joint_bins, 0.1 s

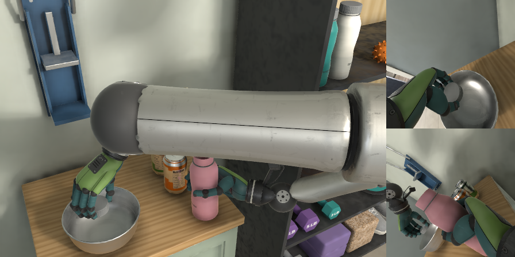R joints 27 -1 -72 61 75 27 43, 504 243 106, 19 98 0, 98 -19 3, 34, tips 16 18 123, 21 72 124, 4 63 123, -12 65 121, -27 77 108. L joints 87 48 -121 76 66 -81 134, 559 472 121, 0 0 -100, 11 -99 0, 45, tips 15 -18 124, 22 -79 126, 4 -78 126, -12 -69 121, -28 -73 109. Camera -83 622 740, 70 -45 -55, -54 -84 0

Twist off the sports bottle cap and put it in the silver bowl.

128 128 128 128 128 128 128 93 128 128 128 128 128 128 128 129 128 128 128 128 128 129 128 123 125 129 123 127 131 128 81 128 128 128 128 128 128 128 128 128 128 128 128 128 128 128
